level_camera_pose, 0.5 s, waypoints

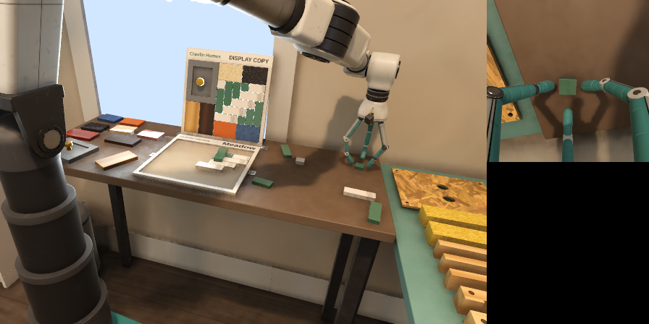R 399 450 906, 3 100 5, -54 -3 84, 46, tips 0 -30 200, 25 15 200, -25 15 200. Base. Camera 477, 2 47 88, 100 -5 0
R600612477503600505446497584046t500500500i500500500m500500500 B500500500

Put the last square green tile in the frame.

R601613477504600505447498585046
